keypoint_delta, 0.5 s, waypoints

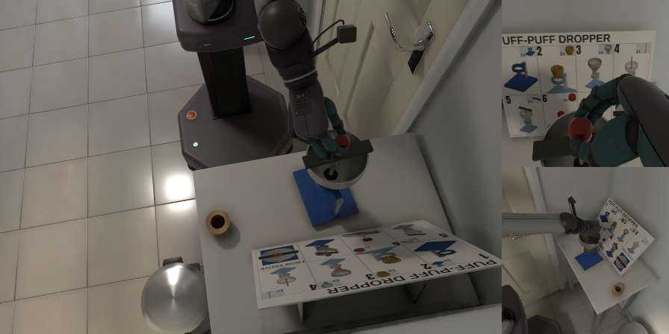R 128 657 335, 56 82 -11, -20 1 -98, 22, tips 15 29 124, 24 66 125, 6 65 125, -10 43 55, -22 42 51. Base. Camera 1790, -5 92 40, 100 6 0

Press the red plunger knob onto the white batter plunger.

R501505500496500486502500516t502519494i499490497m500490496r500500500l501500500 B500500500
